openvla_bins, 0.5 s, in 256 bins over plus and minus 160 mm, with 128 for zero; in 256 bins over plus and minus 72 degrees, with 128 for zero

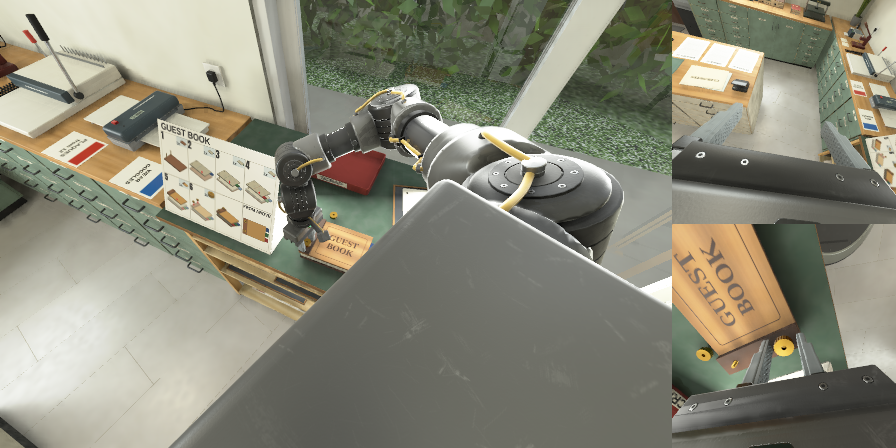R -86 53 797, 0 56 83, -57 68 -46, 35. L -641 268 -26, -75 1 66, 44 -74 51, 110. Base. Head -46 56. Camera 754, 0 -56 -83

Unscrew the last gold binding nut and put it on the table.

128 128 127 128 95 78 0 128 128 128 128 128 128 255 128 128 128 128 128
